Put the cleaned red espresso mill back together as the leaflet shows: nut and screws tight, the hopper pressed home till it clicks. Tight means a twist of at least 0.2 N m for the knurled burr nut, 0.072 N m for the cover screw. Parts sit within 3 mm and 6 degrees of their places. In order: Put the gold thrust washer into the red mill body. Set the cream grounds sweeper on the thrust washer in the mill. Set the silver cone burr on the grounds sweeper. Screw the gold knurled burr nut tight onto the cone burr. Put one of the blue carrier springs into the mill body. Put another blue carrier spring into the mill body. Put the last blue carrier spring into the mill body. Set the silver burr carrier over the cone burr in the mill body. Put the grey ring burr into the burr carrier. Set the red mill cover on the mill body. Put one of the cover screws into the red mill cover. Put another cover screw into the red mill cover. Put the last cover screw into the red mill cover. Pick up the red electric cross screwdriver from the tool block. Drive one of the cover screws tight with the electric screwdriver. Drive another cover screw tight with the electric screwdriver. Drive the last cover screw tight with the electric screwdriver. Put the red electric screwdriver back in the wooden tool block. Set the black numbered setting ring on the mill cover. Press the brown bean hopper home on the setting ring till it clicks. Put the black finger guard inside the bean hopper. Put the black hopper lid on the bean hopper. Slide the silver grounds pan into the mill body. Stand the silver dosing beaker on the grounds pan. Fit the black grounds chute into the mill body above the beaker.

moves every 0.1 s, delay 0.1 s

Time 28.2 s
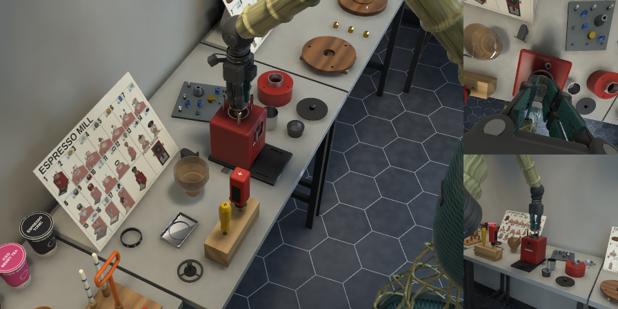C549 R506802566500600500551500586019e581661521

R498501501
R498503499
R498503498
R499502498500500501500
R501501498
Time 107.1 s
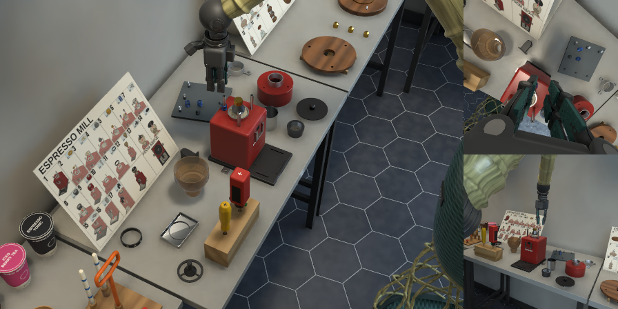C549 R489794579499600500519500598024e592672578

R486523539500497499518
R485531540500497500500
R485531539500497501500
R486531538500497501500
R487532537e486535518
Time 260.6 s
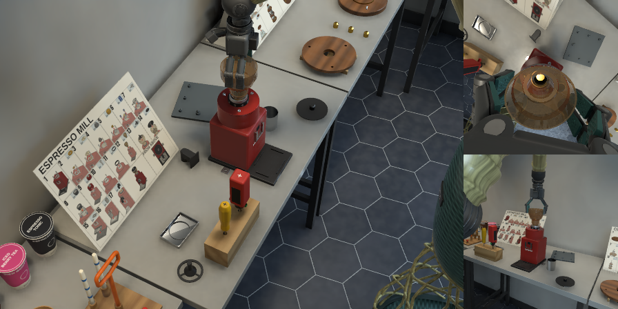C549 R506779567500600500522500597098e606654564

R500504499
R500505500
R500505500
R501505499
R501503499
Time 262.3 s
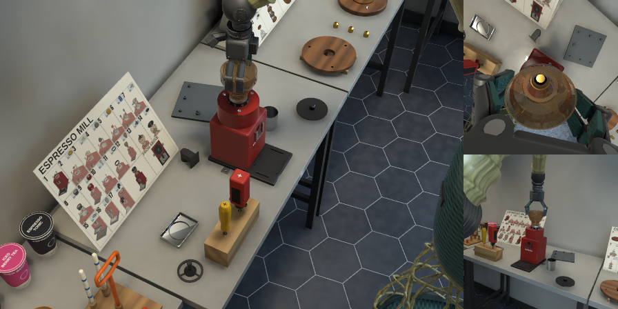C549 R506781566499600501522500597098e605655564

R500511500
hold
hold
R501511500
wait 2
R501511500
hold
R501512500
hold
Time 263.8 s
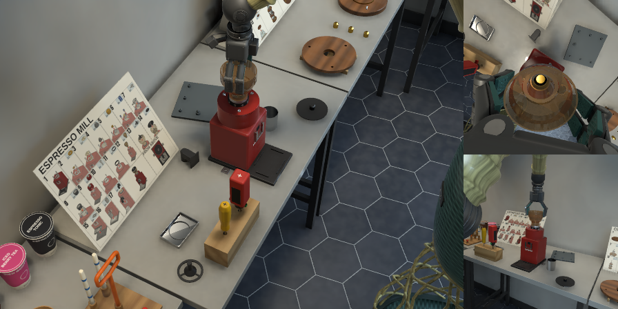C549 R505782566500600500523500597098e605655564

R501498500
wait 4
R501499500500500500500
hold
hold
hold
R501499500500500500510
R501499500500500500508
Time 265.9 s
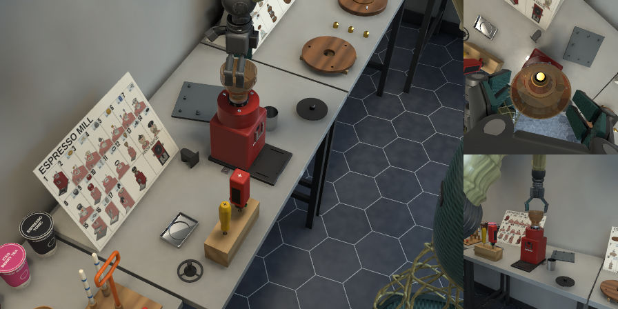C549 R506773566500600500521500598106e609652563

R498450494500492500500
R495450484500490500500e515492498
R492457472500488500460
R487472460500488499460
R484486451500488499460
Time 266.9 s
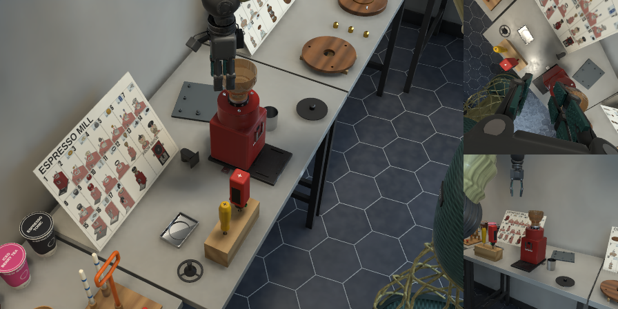C549 R493754528500600500483500599042e603650548

R485528453500492501500
R486532455500491501500
R487535457499491500500
R487539461499491500500
R487541464499492501500
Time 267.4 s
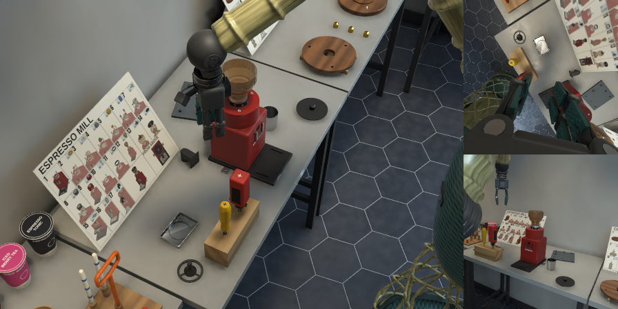C549 R485774502501600500466500594042e587658536

R489543465500492501500e471522485
R490544466500492501500e471523485
R490545467500492501500
R489545467499492500500
R489545467499491500500
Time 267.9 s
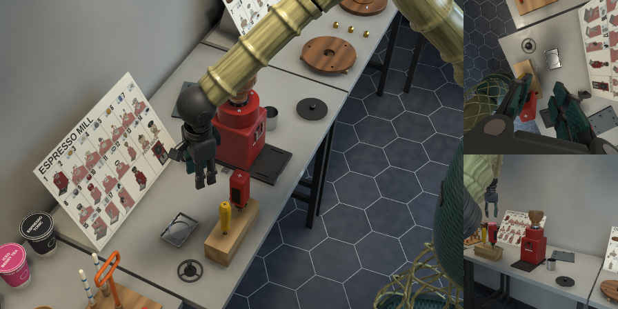C549 R479798484501600500453500588042e571671526

R489544468500491501500
R490545468500492501500
R490545467500492501500
R491545471500492501500
R492545476500492501500
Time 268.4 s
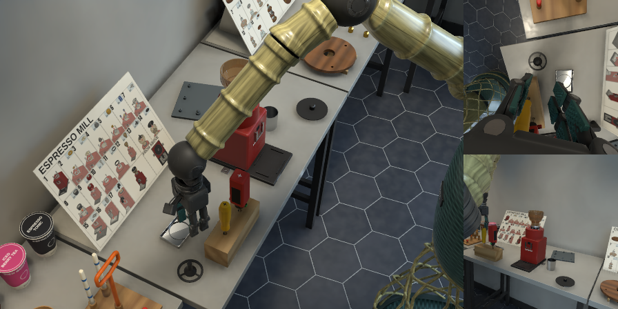C549 R474820468500600500441500580042e558688514

R494542482499493501500
R496538488499494500500e484529495
R498530494500495501500e488522498
R500524498500496501500e492516498
R500515500
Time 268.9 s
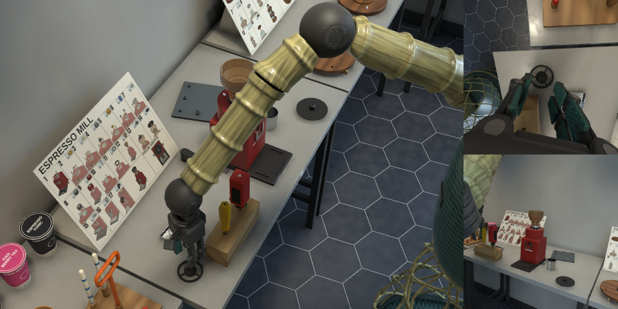C549 R473839462500600500432500573042e550701510

R500510500500499500500
hold
R500501500
hold
hold
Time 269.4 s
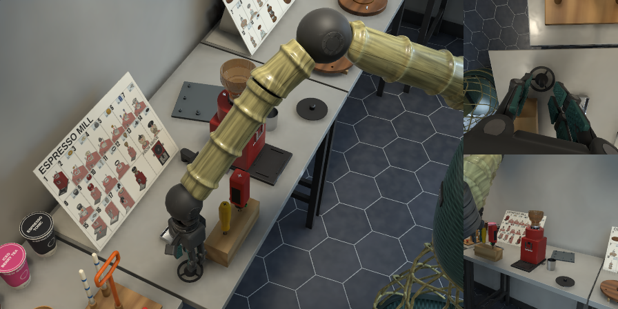C549 R472841462500600500432500573042e549703510

hold
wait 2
R500505499500500500493
R499511499500499500500
R499519499
R499522499
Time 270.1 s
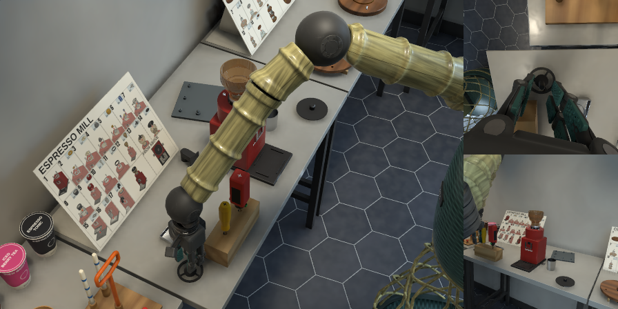C549 R472845462500600500431500572035e548706509

R500519499
R500511500
R500505500
hold
hold
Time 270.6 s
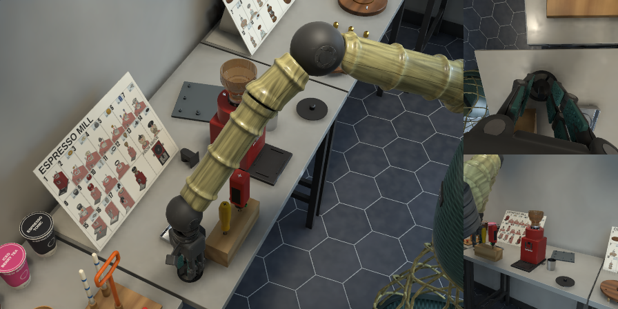C549 R472851462500600500431500572035e546711508

R500499500500500500465
hold
hold
hold
hold
hold
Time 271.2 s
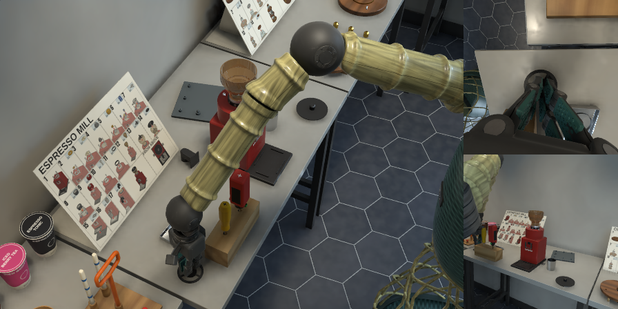C549 R472851462500600500431500572006e546710508

hold
hold
R500494500
R501487500500501500500
R501475500500503500500
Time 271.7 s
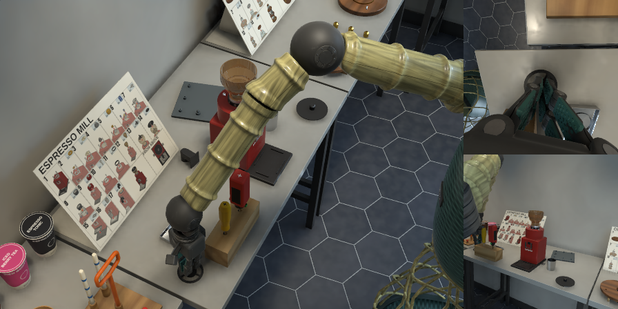C549 R472849462500600500431500573006e547708508

R501465500500505500500
R500454501500507500500
R501447502500509500500e517466506
R502445505500510500500e518466508
R504446509500510499500
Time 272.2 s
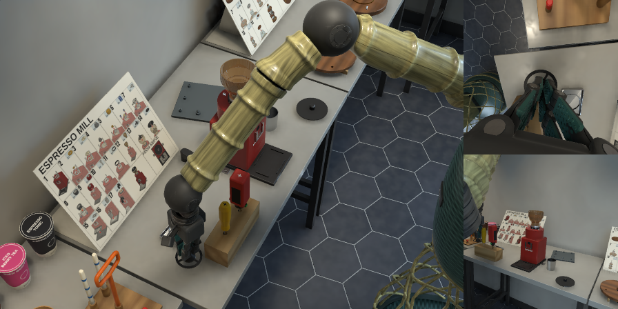C549 R472827463499600500441500580006e555692510

R505448514500510499500
R506448519500510499500
R508451525500510499500
R509454529500510500500
R511458534500510500500
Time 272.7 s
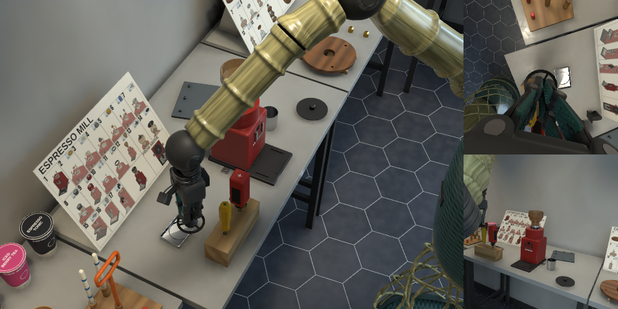C549 R475799472500600500457500590006e568674517

R512462538500509499500e525475525
R513465542500509499500e525477527
R514469544500509499500e525478526
R514471544500509499500e526480525
R515472545501509500500e526482524
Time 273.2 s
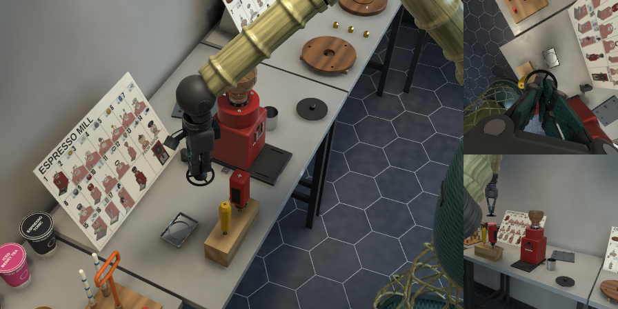C549 R482780494500600499473501596006e583661531

R515474547501509500500e526483523
R515476548500509499500
R515478549500509499500
R516481549501509499500
R516482549501509500500
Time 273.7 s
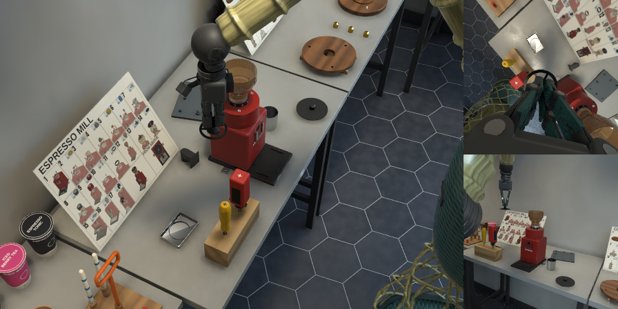C549 R491767520500600499489501599006e597653544

R516484551500509500500
R517487552500509500500e523494525
R516489552501509499500e522496523
R516489551501509499500
R516490549501509500500
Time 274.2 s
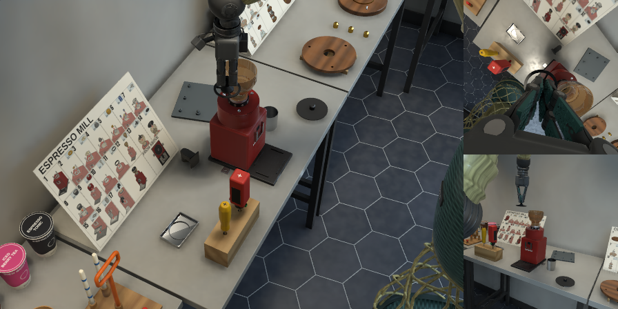C549 R499760547500600499506501600006e610649556

R515498546501509500500
R512508538500509500500
R506521523500507500500
R502529509501504500500
R500528500
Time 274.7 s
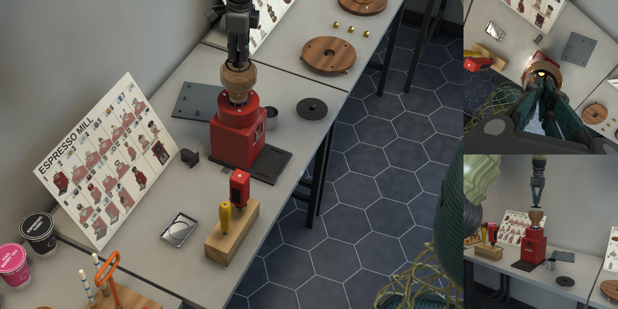C549 R506764567500600499521501598006e612650562

R500523498e490506504
R501516499500500500500e493505505
R501509501
R500504500
hold
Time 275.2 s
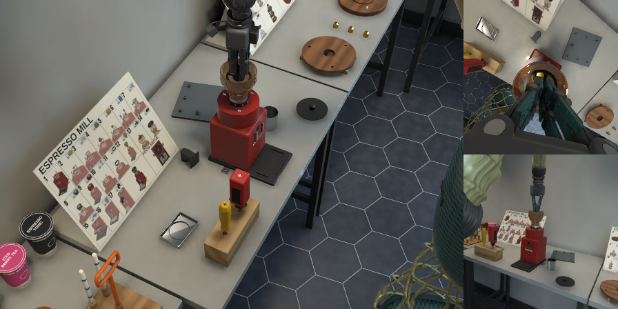C549 R506774567500600500522500598006e609652563

hold
hold
hold
hold
hold
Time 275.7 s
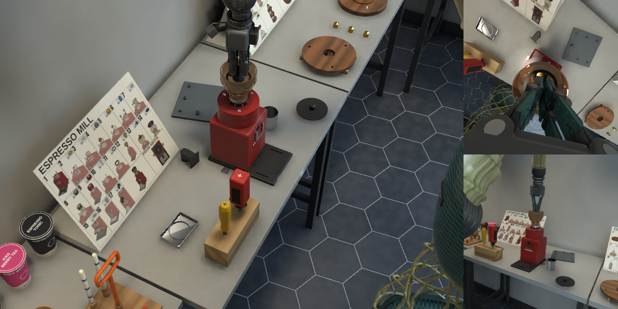C549 R506774567500600500522500598006e609652563

R500500499500502500500
R500501500500506500500
R500503499500506500500
R500504499
R500505499
R501505500
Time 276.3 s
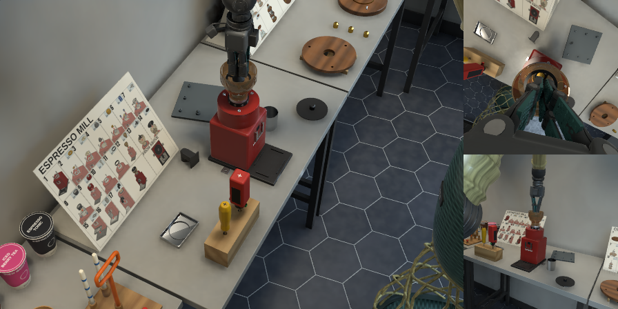C549 R505775566500600500528500596006e607653562

R501505499
R500505499
R500505499
R500505500
R500505500
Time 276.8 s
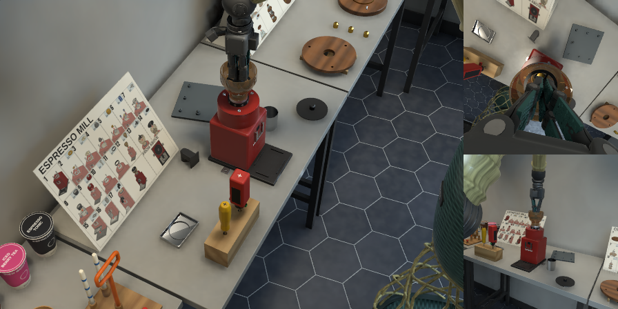C549 R506778566500600500528500596006e606653562

R500505499
R500504499
R500504500
R500503500
hold
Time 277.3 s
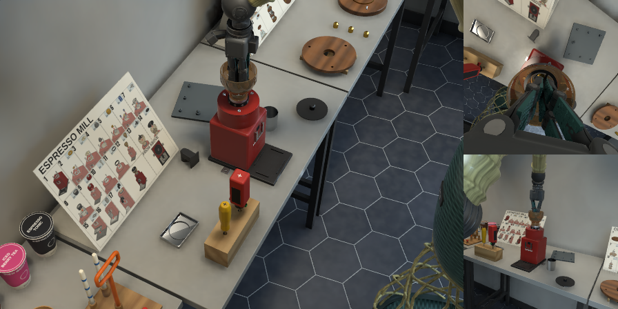C549 R506780566500600500528500596006e605654562

R500500500
hold
hold
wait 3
R500500499500500500510
R500500499500500500508
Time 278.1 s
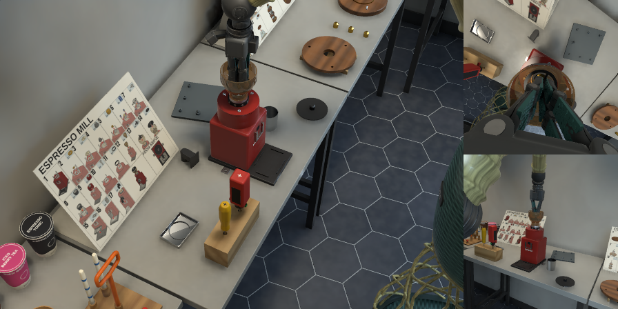C549 R506780566500600500528500596006e605654562

hold
R500500500
hold
hold
hold
R500494499
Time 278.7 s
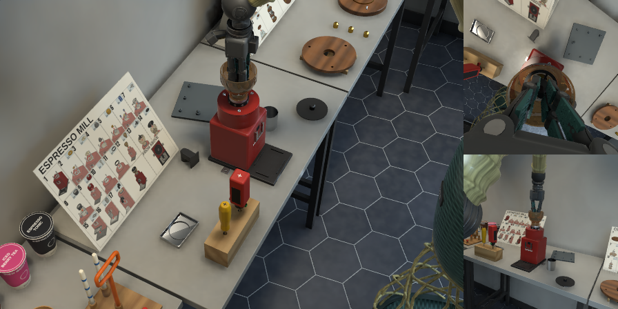C549 R506780566500600500528500596014e605654562

R500487499
R501478500
R502470501
R507465505
R515465511
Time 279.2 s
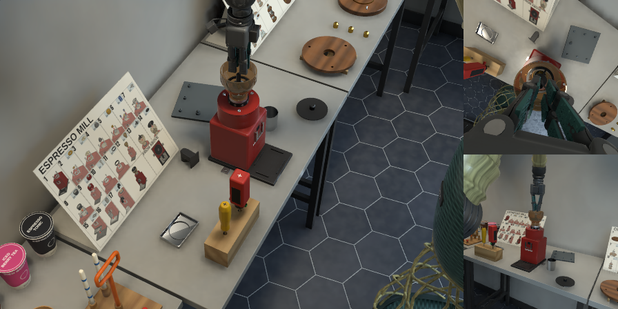C549 R507768567500600500528500596014e612650561

R528480520
R539497528500499500530e534493519
R544510532e534497523
R543515533e532499521
R540520529e525501519
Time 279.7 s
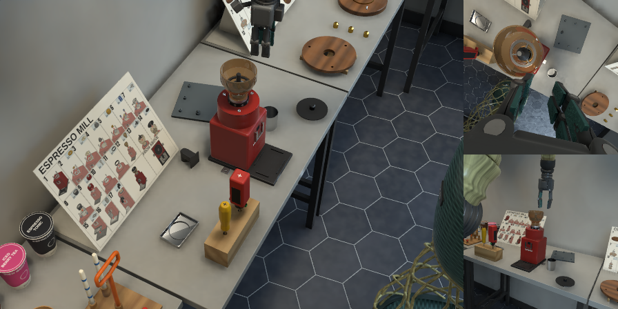C549 R526766582499600500527501596044e630646570

R538525526501499499500e520503518
R535532525
R531538523
R526542520
R524544517500499499500
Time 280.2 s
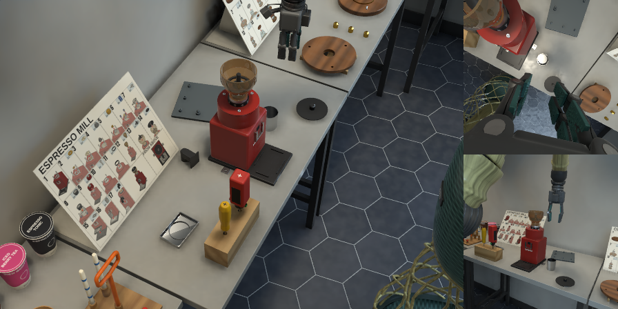C549 R544785595500600500526500597044e637650580

R523546516
R523546517e492514518
R523546516e491516519
R523546516500499500500
R523547516
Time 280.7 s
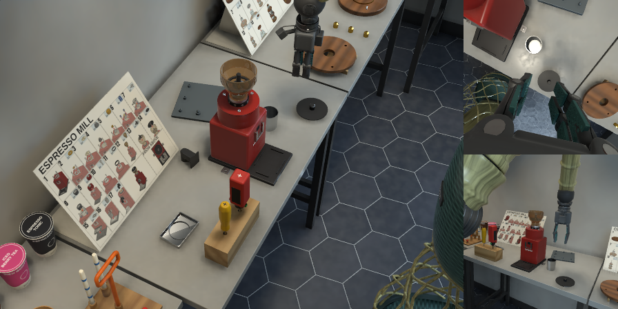C549 R557810604501600499525501597044e632658590

R522546516
R519545514501499500500
R516544512
R512540508
R508535504e480520511
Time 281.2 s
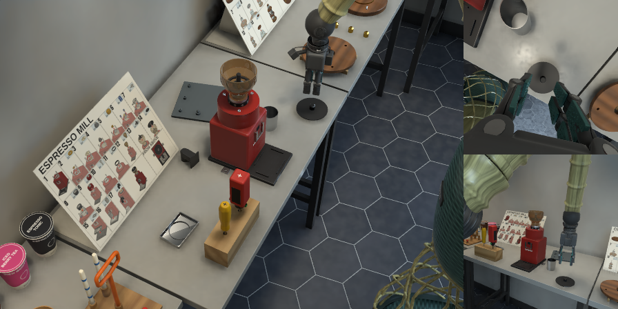C549 R566834611501600500523500597044e621669598

R504529502e483518509
R502522501e484514505
R500514500e488509501
R500507499500499501500e493505500
R500503499e497502500
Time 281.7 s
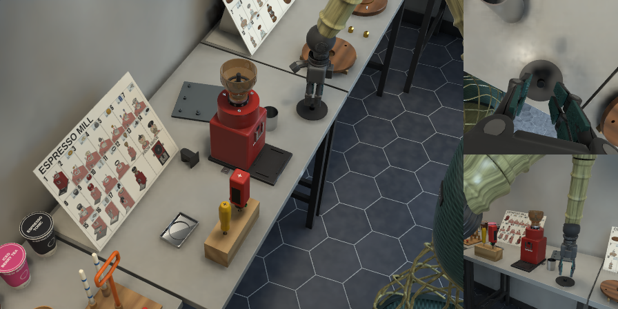C549 R568845612500600500523500597044e614676601

Re499500500
hold
hold
hold
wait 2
R500504500500500500497
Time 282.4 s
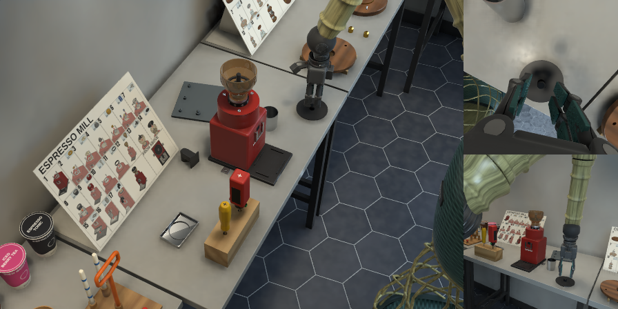C549 R568846612500600500523500597044e614676601

R500509500
R500515500
R500519500
R500516499
R501510499
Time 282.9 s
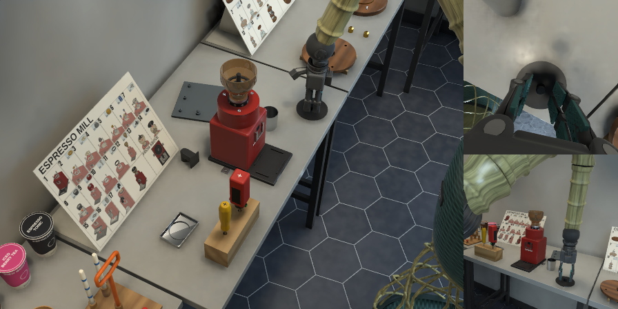C549 R568853612500600500523500597041e608682602

hold
hold
hold
R500500500500500500469
hold
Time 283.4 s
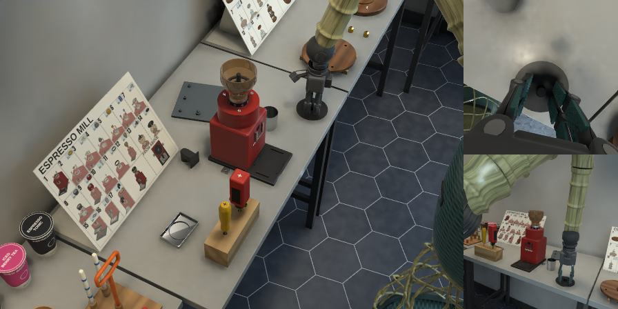C549 R568854612500600500523500597040e607682602

hold
hold
hold
hold
R500499499500500500495
hold
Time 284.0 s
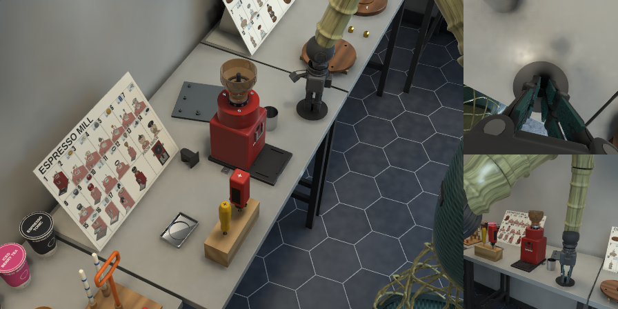C549 R568854612500600500523500597014e607682602

hold
hold
R500500500
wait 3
R500494499
R500487499
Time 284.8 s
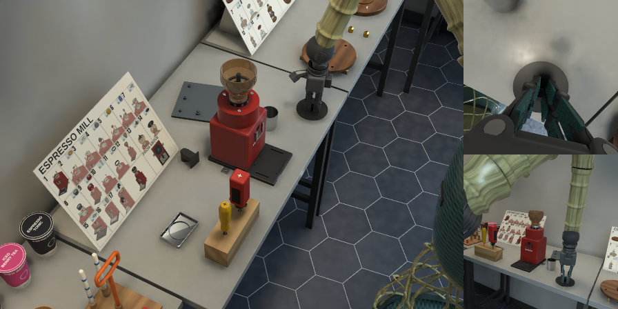C549 R568853612500600500523500597014e608682602

R500475499
R499464498e526476494
R497454497e532471492
R495448496e536470490
R492447493e535472488
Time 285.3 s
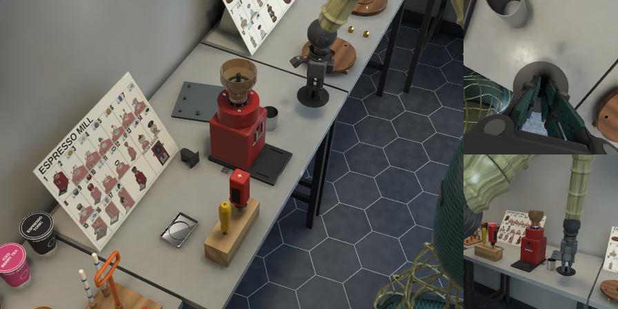C549 R566834611499600500523500597014e622669598

R490447491500500499500e532474486
R487447490e529476485
R484448488e525479485
R482449487e521481484
R480451485e516483484
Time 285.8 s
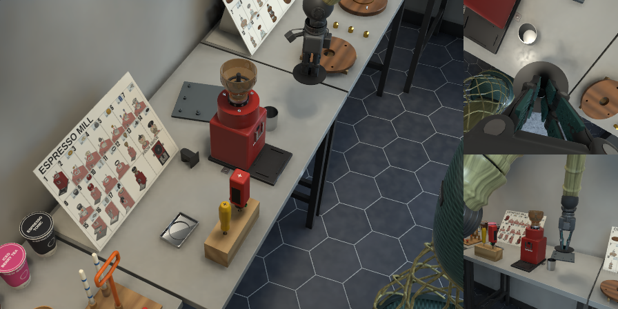C549 R559805606500600500523500597014e637656590

R478453484e512486484
R476454482e509487484
R476455481500500500500e506489484
R474454481e504489484
R474457480e500491485
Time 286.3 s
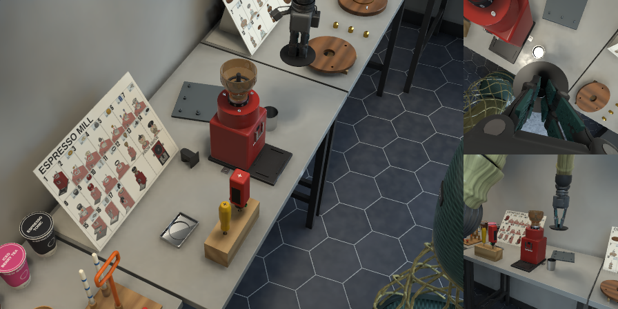C549 R546780596500600500523500597014e641649580

R471459479e495492484
R467465476e488494483
R463471473e481496483
R460479470e473499483
R458486469e469501483
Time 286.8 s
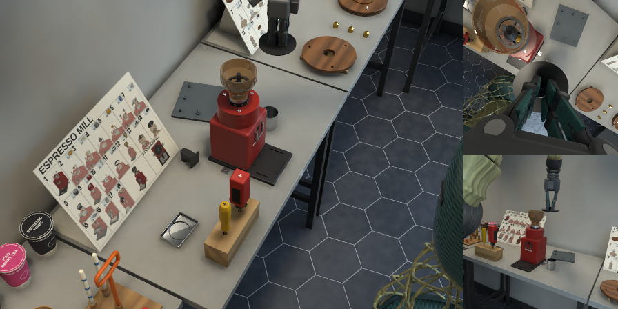C549 R528763583501600500523500597014e633646571

R458491469e467504483
R460496471e468505484
R465501474e470506487
R471505479
R482511486
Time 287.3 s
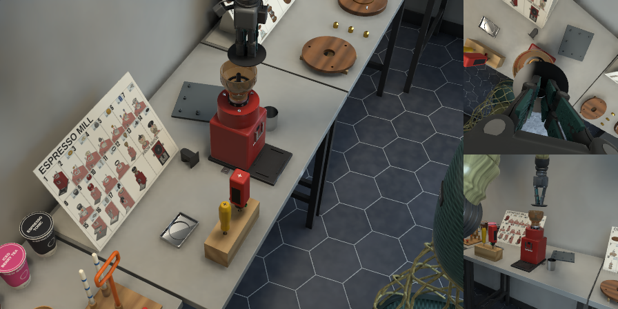C549 R508761569501600500523500597014e615648562

R491515492
R497513497
R499509500
hold
hold
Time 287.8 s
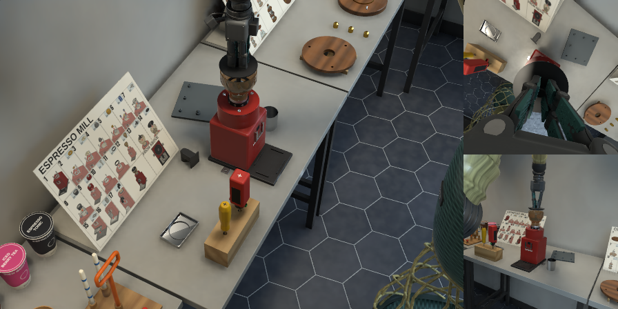C549 R505767567500600500523500597014e611650561

hold
R500500499
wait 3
R501500500
R501501500
R501503500
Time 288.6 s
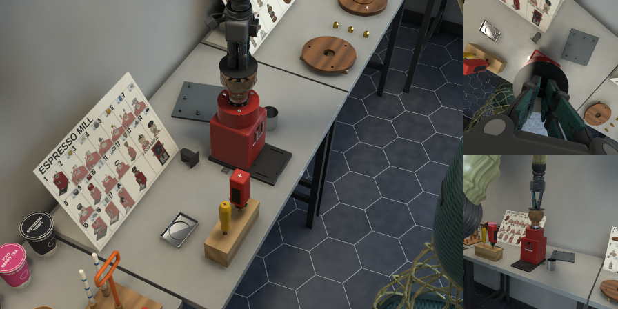C549 R506767567500600500523500597014e611650561

R501504499
R500505499
R500504499
R500504500
R500504500
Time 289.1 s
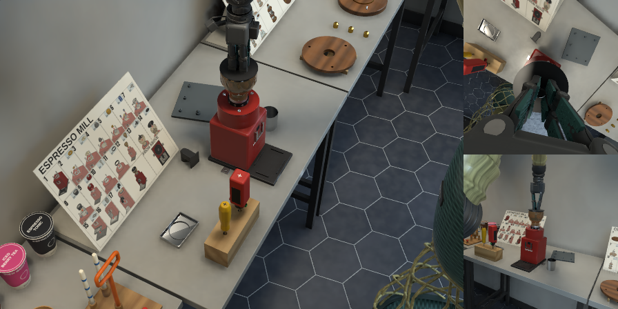C549 R506770566500600500523500597014e610651561

R500503500
R500502499
R500501499
hold
hold
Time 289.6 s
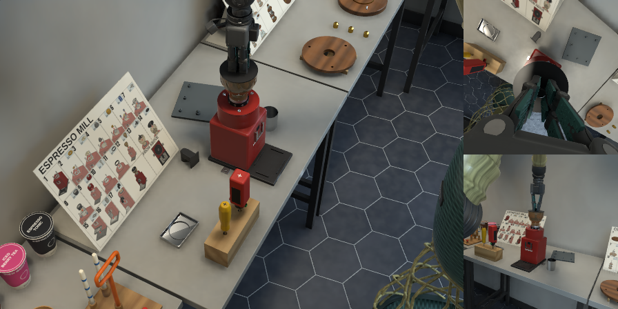C549 R506771566500600500523500597014e610651562

R500501500501499500510
R500501500501499500508
R500500500500500500500
hold
hold
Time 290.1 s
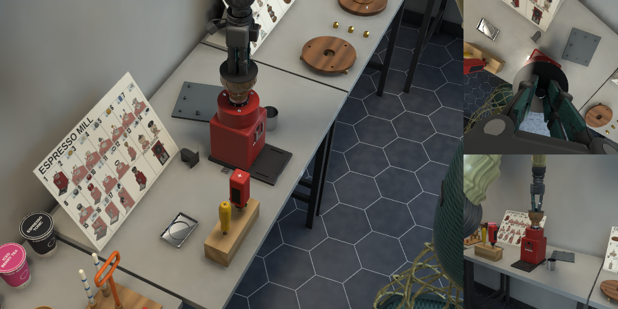C549 R506771567500600500522500598022e609651562

R500500499
hold
hold
hold
R500494500
R500487499500499500500
